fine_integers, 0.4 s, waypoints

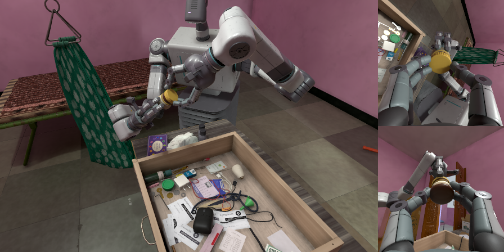R 699 88 339, -1 74 67, 98 -11 14, 33, tips 0 -26 145, 12 23 146, -12 26 146. L 697 125 372, 5 -72 -69, -16 -68 71, 34, tips 0 26 145, 12 -26 146, -12 -25 147. Camera 1211 411 673, -74 -34 -58, -41 91 -3
69946,8791,33911,-5985,-7328,-16262,3336,0,-2562,14479,1152,2344,14555,-1152,2625,14610,69719,12497,37151,23267,-1654,1361,3424,0,2553,14485,1151,-2641,14650,-1152,-2523,14653

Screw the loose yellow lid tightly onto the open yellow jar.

69884,8837,34038,-5982,-7306,-16232,1861,0,524,13180,1151,43,13748,-1151,-175,13511,69902,12565,37151,23270,-1662,1358,1970,0,-245,13386,1152,-141,13750,-1151,-224,13853
